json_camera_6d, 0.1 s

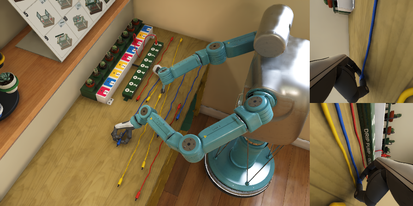R 57 -180 1642, 45 -2 89, -77 -52 37, 2, tips 15 32 109, 19 54 111, 6 44 66. L -177 197 1370, -28 94 19, 92 32 -23, 2, tips 18 -34 106, 18 -58 108, 6 -45 63. Base. Camera 2035, 0 -58 -81
{"right": {"position": [0.057, -0.180, 1.642], "rotation": [-0.453, 0.855, 0.251, -0.770, -0.518, 0.374], "gripper": 0.002, "thumb": [0.015, 0.032, 0.109], "index": [0.019, 0.054, 0.111], "middle": [0.006, 0.044, 0.066]}, "left": {"position": [-0.177, 0.197, 1.370], "rotation": [0.274, -0.115, 0.955, 0.921, 0.317, -0.227], "gripper": 0.002, "thumb": [0.018, -0.034, 0.106], "index": [0.018, -0.058, 0.108], "middle": [0.006, -0.045, 0.063]}, "base": [0.000, 0.000, 0.000]}

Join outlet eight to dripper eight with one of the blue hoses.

{"right": {"position": [0.057, -0.193, 1.625], "rotation": [-0.462, 0.851, 0.251, -0.767, -0.525, 0.369], "gripper": 0.000, "thumb": [0.020, 0.052, 0.094], "index": [0.024, 0.031, 0.091], "middle": [0.006, 0.044, 0.063]}, "left": {"position": [-0.175, 0.176, 1.346], "rotation": [0.272, -0.157, 0.949, 0.926, 0.312, -0.214], "gripper": 0.000, "thumb": [0.020, -0.050, 0.098], "index": [0.022, -0.042, 0.098], "middle": [0.006, -0.045, 0.063]}, "base": [0.000, 0.000, 0.000]}
